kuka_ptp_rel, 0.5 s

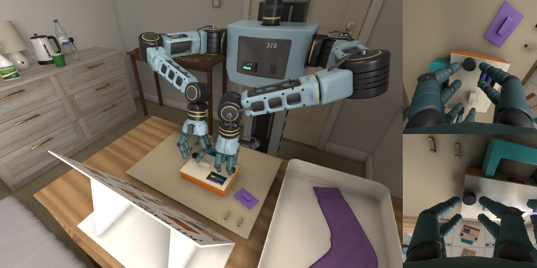R joints 96 37 -110 113 -113 66 163, 480 -89 73, 34 6 -94, -18 98 0, 31, tips 19 -24 131, 19 24 131, -19 23 131, -19 -23 131. L joints 98 20 -110 92 97 -71 -100, 468 36 73, 0 -2 -100, 98 19 0, 31, tips 19 24 131, 19 -24 131, -19 -24 131, -19 23 131. Torso joints 629. Base. Camera 914 242 563, -67 -45 -59, -53 85 -4

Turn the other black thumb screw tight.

R: PTP_REL {A1 -2.11, A2 4.26, A3 3.06, A4 -8.68, A5 28.22, A6 -7.06, A7 -85.04}
R: GRIP(31.1)
L: PTP_REL {A1 1.53, A2 0.50, A3 -2.45, A4 -1.25, A5 1.37, A6 0.88, A7 57.65}
